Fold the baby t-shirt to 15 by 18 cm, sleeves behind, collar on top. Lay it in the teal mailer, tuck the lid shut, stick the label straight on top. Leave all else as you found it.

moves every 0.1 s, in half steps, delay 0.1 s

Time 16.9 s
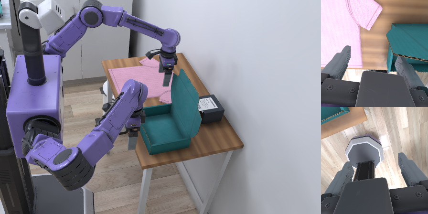C542 R504737465500600500518500402094e468687389 L537744569500600500518500402094e456670567

hold
B500500502
B500500508
B500500517
B500500526
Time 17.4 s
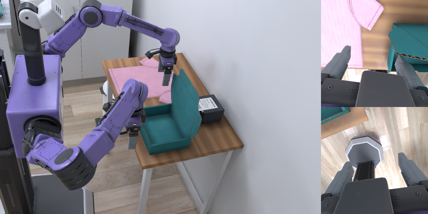C542 R505737467500600500521500402094e470687391 L536744571500600500520500402094e454670568

L499500504 B500500533
R500500502 B500500541
R500500502 B500500548
L498500502 B500500555
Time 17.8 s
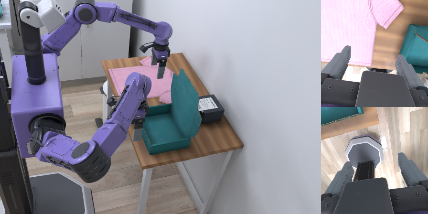C542 R507737479500600500532500405094e482687400 L526744587500600500532500405094e445670574

B500500561
L498500502 B500500567
R500500502 B500500572
B500500576
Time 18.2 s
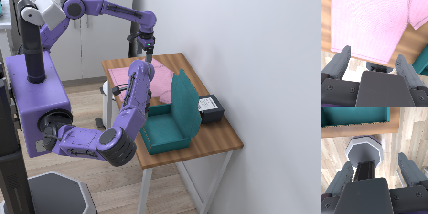C542 R509737500500600500549500413094e499687417 L506744609500600500549500413094e429670581

L498500502 B500500579
B500500582
B500500584
B500500585
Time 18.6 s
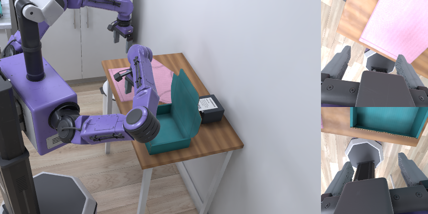C542 R505737525500600500569500427094e516687442 L476745630500600500569500427094e409670585

B500500586
B500500585
R498498500 B500500584
B500500581
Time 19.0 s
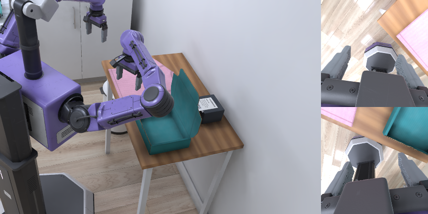C542 R495737550500600500585500447094e526687472 L441745644500600500584500446094e386670583

B500500578
B500500574
B500500570
B500500565
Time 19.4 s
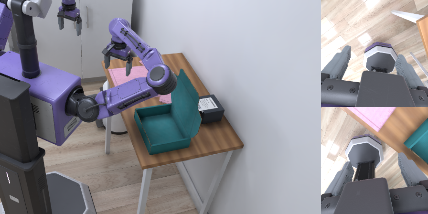C542 R480737569500600500594500467094e528687499 L407745649500600500594500466094e368670577

B500500558
L502498500 B500500552
R502500498 B500500545
B500500537
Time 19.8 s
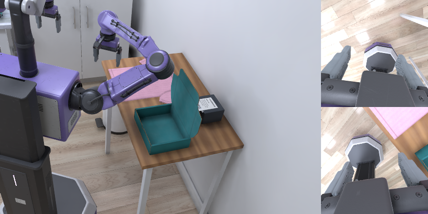C542 R468737580500600500598500482094e526687519 L383744648500600500598500482094e355670571

L502500498 B500500529
B500500521
L502500498 B500500513
R502500498 L504500501
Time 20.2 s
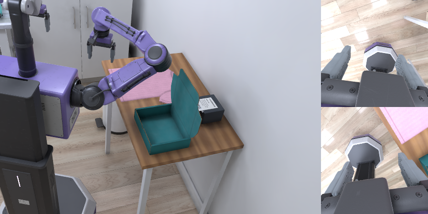C542 R463737584500600500599500488094e524687526 L374744646500600500599500488094e351670568

hold
hold
hold
hold
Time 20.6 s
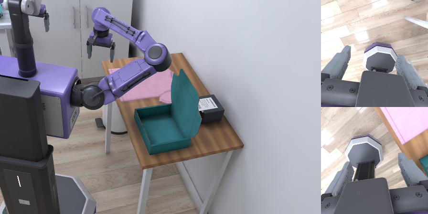C542 R463737584500600500599500489094e524687527 L374744646500600500599500488094e351670568

hold
B504500500
B513500500
B527500501
B540500501
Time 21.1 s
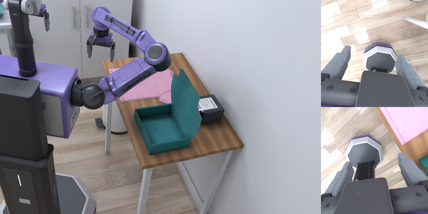C542 R463736586500600500599500489094e525687533 L374744649500600500599500488094e351670573

B550500501
B558500500
B563500500
B565500501
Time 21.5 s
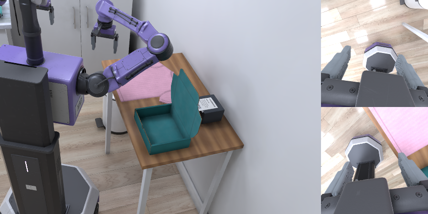C542 R465737609500600500599500489094e528687556 L376744671500600500599500489094e354670596

B563500501
B558500501
B551500500
B541500500
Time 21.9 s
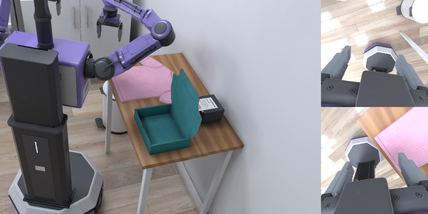C542 R468737636500600500599500489094e530687581 L379745698500600500599500489094e357670621

B529500500
B515500500
B504500498
B499500491
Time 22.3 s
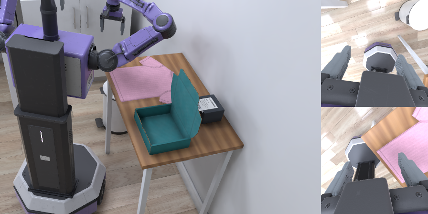C542 R469737646500600499599500489094e531687589 L380745708500600499599500489094e358670629

B499500482
B500500472
R504502503 L504502503 B500500463
L504500501 B500500455
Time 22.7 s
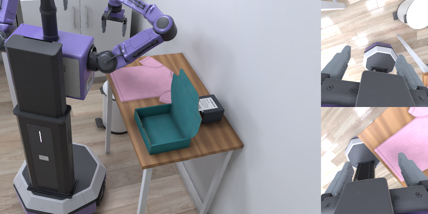C542 R474737642500600500599500483094e533687580 L389745709500600500599500483094e363670632

B500500447
L502498498 B500500441
B500500434
R502500500 B500500429
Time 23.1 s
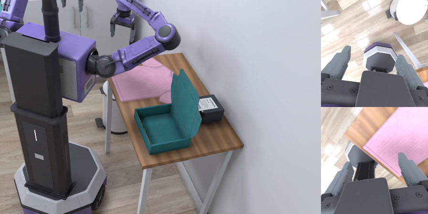C542 R487737630500600500595500468094e535687558 L414744710500600500595500467094e377671639

L502500498 B500500424
B500500421
B500500418
R500500498 B500500416
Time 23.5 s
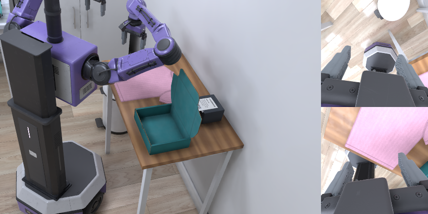C542 R502737611500600500585500447094e532687529 L448745705500600500585500447094e396671645

B500500415
B500500416
B500500418
B500500420
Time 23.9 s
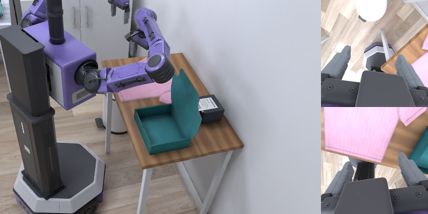C542 R512737586500600500569500428094e521687500 L484745691500600500569500428094e418671645

B500500424
B500500429
B500500434
B500500440
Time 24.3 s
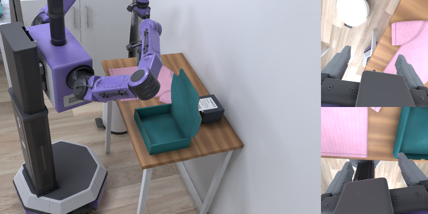C542 R516737563500600500552500414094e506687478 L511745672500600500552500414094e437671642

L500500502 B500500447
B500500455
R499500504 L499500504 B500500463
L497500504 B500500472
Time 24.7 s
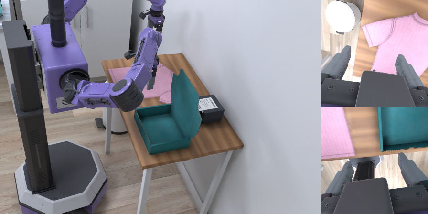C542 R515737547500600500538500408094e494687465 L527744656500600500538500408094e448671637

B500500481
B500500490
L498500502
hold
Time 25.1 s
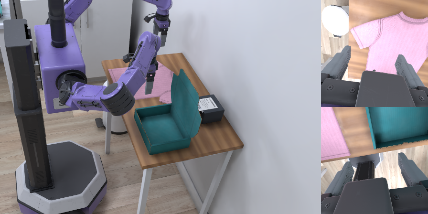C542 R515737542500600500534500406094e491687462 L531744650500600500534500406094e451670636

hold
hold
hold
R491504513500500500460 L506500479500500500460
R483510525500500500460 L514502460500500500460
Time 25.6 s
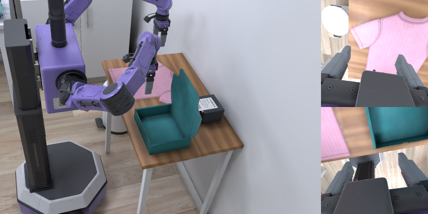C542 R515737543500600500534500406094e491687463 L531745650500600500534500406094e451670636

R475516536500500500460 L522504439500500500460
R470522541500500500484 L526506430500500500478
R467526547 L529510422
R466530549 L530514416
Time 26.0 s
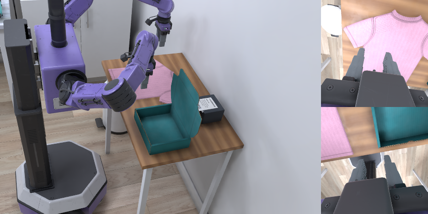C542 R511739548500600500534500406040e493684467 L534745641500600500534500406040e454672631

R466532551e520488543 L531518414
R464536552 L531522410
R464540552 L532528408
R464544550 L532532408e531532467
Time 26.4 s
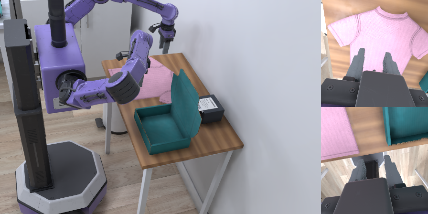C542 R506744556500600499534499406040e496682474 L539748628500600500534500406040e458675624

R466548549 L532536408e532536480
R467552547502502500500 L531540410e535540488
R469554543 L531544414e537544489
R472556539 L530546416e536550491
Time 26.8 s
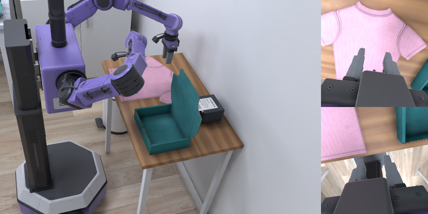C542 R501752564500600499533499406040e499680483 L544754614499600500534501406040e463681621

R475558534 L527548420e536554491
R476560532 L527550424e536558493
R478562528 L524550429e536562493
R481564527 L523552435e534564492
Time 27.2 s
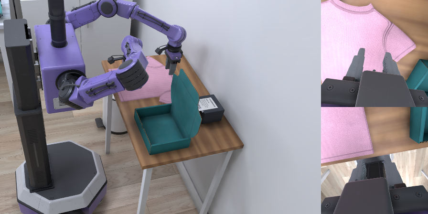C542 R497761569500600500533500406040e503681490 L549761601499600500533501406040e469690620

R483566523 L521556441e531566488
R484564521 L518562446e527566485
R486562518 L517566452e522564480
R487560514 L514566458e520564481
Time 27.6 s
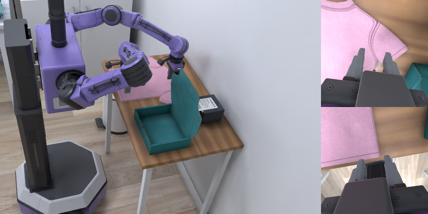C542 R494771573500600500533500406040e506683498 L552770592499600500533500406040e474701618

R490556512 L513562464e518562481
R492550511 L510556469
R495534507 L508540479
L505524487
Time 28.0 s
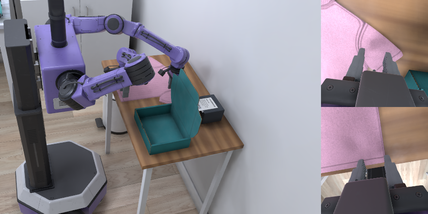C542 R492780575500600500533500406040e508686503 L554780586499600500534500406040e476710614

hold
hold
L500500500500502500500
hold
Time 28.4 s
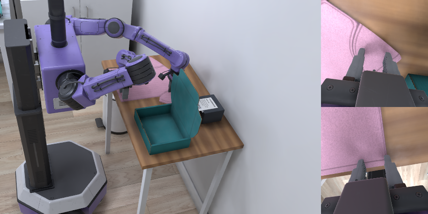C542 R492782575500600500533500406040e508686503 L554782585500600500534500406040e477711614

hold
R500506500 L500506500
R500514500 L500512500
R500520500 L500518500e503514507
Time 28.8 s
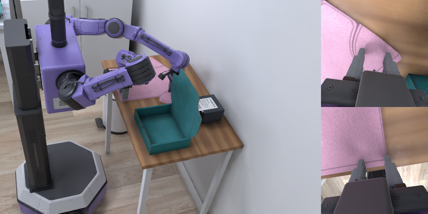C542 R492782575500600500533500406040e508687503 L554782585500600500533500406040e477712614

R500520500 L500520500e503514507
R500516500 L500516500e500512508
hold
hold
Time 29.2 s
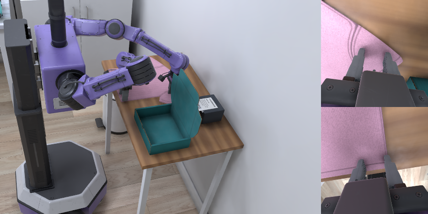C542 R492785575500600500533500406040e509688504 L554785585500600500533500406040e477714615

hold
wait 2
L500502500
R500502500 L500504500
R500504500 L500508500
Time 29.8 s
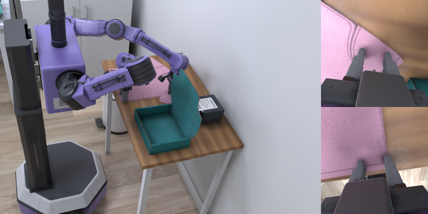C542 R492785575500600500533500406040e509688504 L554785585500600500533500406040e477714615

R500506500 L500508500
R500508500
hold
hold
hold
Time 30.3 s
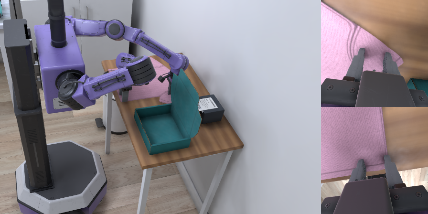C542 R492786575500600500533500406040e509688505 L554786585500600500533500406040e477714614

R500504500
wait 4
R500504500498500500497 L500506500500500500497
hold
R500506500500500500497
L500506500500500500497
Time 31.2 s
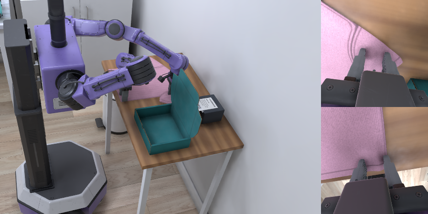C542 R492786575500600500533500406034e509688505 L554786585500600500533500406037e477714615

R500504498500500500497
L500506500500500500497
R500504498498500500497
L500506500500500502497
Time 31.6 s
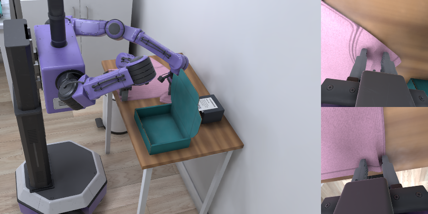C542 R492786575500600500533500406029e509688505 L554786585500600500533500406031e477714615

R500506498500500500497
L500506500500500500497
R502504500500500500497 L500506500500500500500
L500506500500500500497
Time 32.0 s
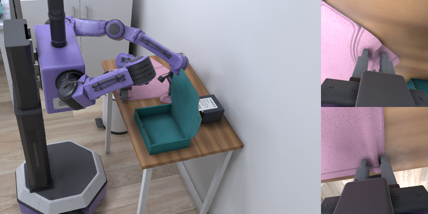C542 R492786575500600501533501406023e509688505 L554786585500600500533500406026e477714615

R500506500498500502497
L500508500500500500497
R500504498498500500497
R500504498500500500500 L500506500500500500497
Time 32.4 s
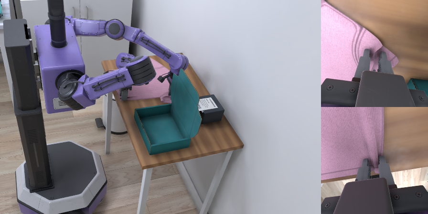C542 R492786575500600500533500406018e509688505 L554786585500600500533500406021e477714615

R502506498500500500497
L500506500500500502497
R500504500500500500497
L500508500500500502497
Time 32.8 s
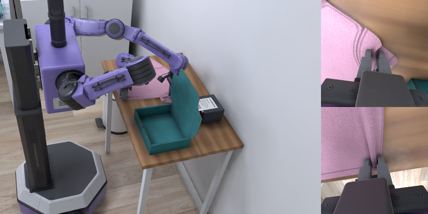C542 R492786575500600500533500406013e509688505 L554786585500600500533500406015e477714615

R500506500498500500497
L500506500500500500497
R502504498498500500497
L500508500500500500497
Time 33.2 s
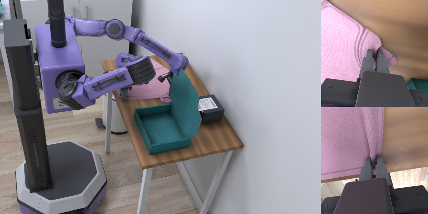C542 R492786575500600500533500406007e509687505 L554786586500600500533500406010e477714615

R502506498500500500497
L500506498500500500497
R500504500
hold
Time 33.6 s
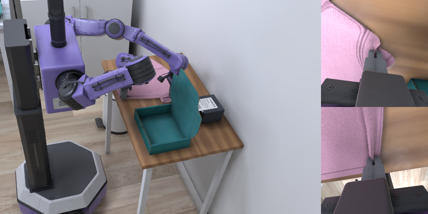C542 R492786575500600500533500406004e509687505 L554786586500600500533500406004e477714615

hold
R500506500500500500507
L502508500500500502507
hold
R500504500 L500506498500500500507
L500506498500500500500
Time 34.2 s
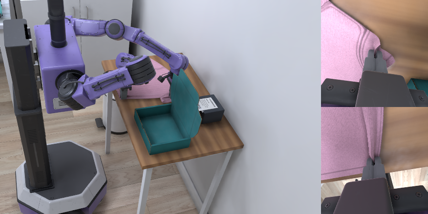C542 R492786575500600500533500406004e509687505 L554786586500600500533500406004e477714615

hold
R500506500
L500508500
hold
R500504500
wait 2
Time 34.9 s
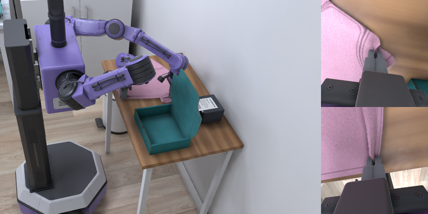C542 R492786575500600500533500405004e509687505 L554786586500600500533500406004e477714615

hold
Re511518496
Re525544484
Re537572475
Re540590469
Re539598469
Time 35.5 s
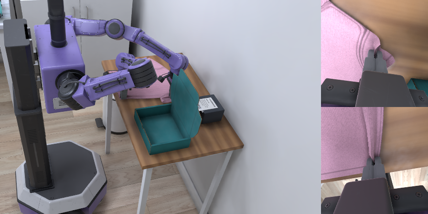C542 R492786575500600500533500406004e513695502 L554786586500600500533500406004e477714615

Re534604472
Re527602477
Re523606478
R502504500496500499500e516582493 L500502502498500500500
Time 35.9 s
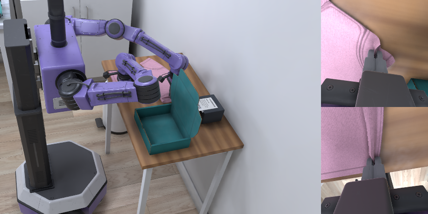C542 R492786575500600500533500406004e518711498 L554786586500600500533500406004e477714615

R502502500492500499500 L499494506496500499500
R502500502491500496500 L496488511494500499500
R499498504487500495500 L495480515494500499500
R497496506487500495500 L495476517492500499500
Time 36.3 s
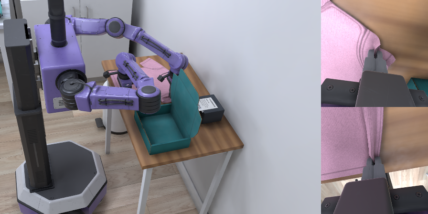C542 R492785575501600497533497406004e519716500 L554785586501600498533498406004e477710618

R497494506485500495500 L492474519492500499500
R497494506485500495500 L492474521493500497500
R499494506485500495500 L492474521493500497500
R499492508481500494500 L492474523491500496500
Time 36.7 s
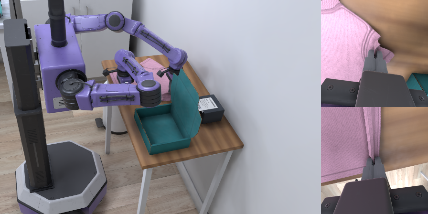C542 R492785576504599489533488406004e519712506 L553781589502600495533494406004e476705623

R497492507479500494500 L492476523487500495500
R497492507475500491500e485470566 L491476527485500495500
R497492507473500491500e483474568 L489476528483500495500
R496492509471500490500 L488476530483500495500
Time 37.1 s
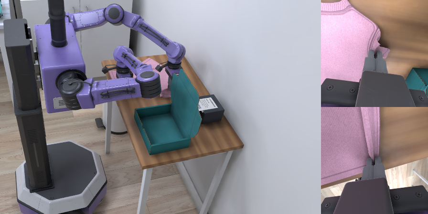C542 R491784577507597477532476408004e517707516 L551777593504599488533487406004e473700631

R496492509471500490500 L489478528481500494500
R496494509470500488500 L490484531481500494500
R496496509470500488500 L490490531479500494500
R497498507472500489500 L488498530479500494500
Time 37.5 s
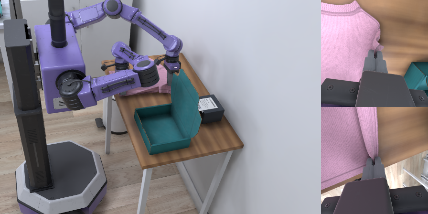C542 R491782578512592462530460413004e513703527 L550774598508597478532477408004e470697640

R499498508471500490500e467486567 L488504530479500492500
R499500508471500490500e467492565 L489508528479500492500
R497500507471500490500 L490510529477500492500
R497500507473500491500 L490512529477500492500
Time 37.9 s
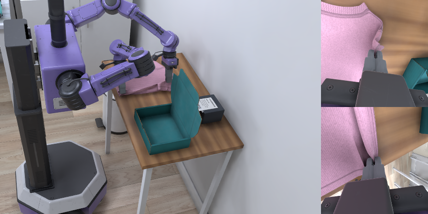C542 R491782580517584448528446421004e507701538 L548774602512594467531465411004e466697650

R497500507476500489500 L490514529479500492500
R497500506477500492500 L491516525479500492500
R497500506479500492500 L492516523481500494500
R499502506481500492500 L492518521481500494500
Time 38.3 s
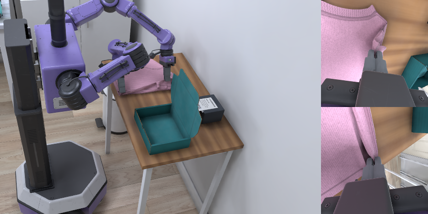C542 R490782581521575437525434429004e501700547 L546777607515589457529454416004e463700658

R499502506483500493500 L492520521483500495500
R499502506483500495500 L492522519483500495500e484538542
R497502504485500495500 L495520517485500495500
R497502504485500495500e479512526 L495520515485500495500
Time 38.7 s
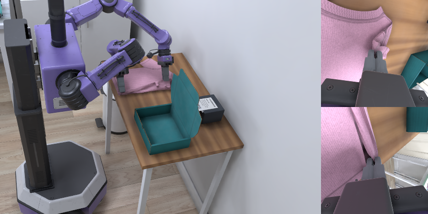C542 R490782582523569431522427435004e497700551 L545779609518584449528446420004e461704663

R500502502487500495500 L495520513487500493500
R500502502489498496500e490518519 L496516509489500496500
R500502502
L499506504
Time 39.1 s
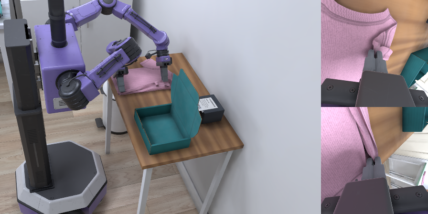C542 R490783582525562426521422441004e494702556 L545783612520579442526439425004e459710668

hold
hold
L500500500
hold
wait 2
